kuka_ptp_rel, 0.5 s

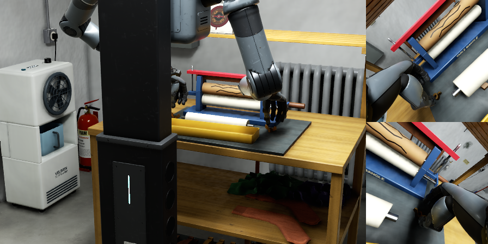R joints -4 23 -27 93 -11 -50 52, 522 -239 62, 5 1 -100, 98 -21 5, 35, tips 17 21 123, 26 73 125, 6 73 125, -15 73 121. L joints 33 52 -78 96 5 -42 79, 539 158 82, 2 1 -100, -98 18 -1, 42, tips 17 -18 124, 26 -76 125, 6 -77 125, -15 -76 121. Torso joints 843. Base. Camera -1504 -742 673, 88 38 -29, 39 -92 0

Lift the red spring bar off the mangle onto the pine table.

R: PTP_REL {A1 -0.21, A2 0.60, A3 0.33, A4 2.74, A5 1.00, A6 -2.21, A7 -0.86}
R: GRIP(35.0)
L: PTP_REL {A1 7.69, A2 2.93, A3 3.73, A4 12.82, A5 11.84, A6 -14.44, A7 -2.36}
L: GRIP(44.1)
L: SET_index({index_x -0.3, index_y -1.1, index_z -0.1})
SET_torso({t1 1.3})
